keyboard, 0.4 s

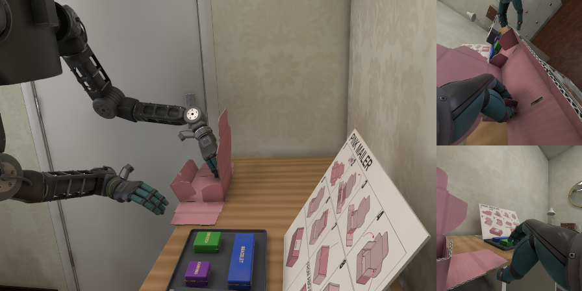R -187 424 877, 78 60 -20, 28 -61 -74, 66, tips 15 6 124, 21 88 125, 4 87 125, -13 88 122. L -27 445 1158, 42 91 2, -6 1 100, 0, tips 18 -43 122, 22 -55 123, 5 -53 124, -12 -53 120. Base. Camera 1283, -2 28 96, 100 7 0

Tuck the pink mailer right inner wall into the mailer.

R> d4 f15 s4 i1 e2 l2 z8 thumb 0 -4 0 index 0 4 0 middle 0 6 0 ring 0 5 0
